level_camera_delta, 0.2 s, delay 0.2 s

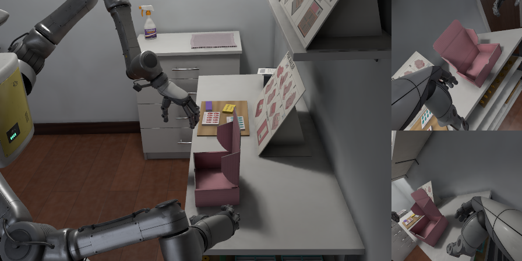R 1 734 877, -20 47 86, 97 0 22, 64, tips 12 11 134, 25 91 135, 6 91 135, -11 91 132. L -92 705 1348, 2 100 9, -94 -1 35, 90, tips 10 2 134, 25 -104 135, 6 -104 135, -11 -104 131. Base. Camera 1659, -2 48 88, 100 5 0

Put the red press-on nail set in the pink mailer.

R500500500500500500501t500499500i500501500m500500500r500500500 L484499582506464498499t500500500i500500500m500500500r500500500 B500500500
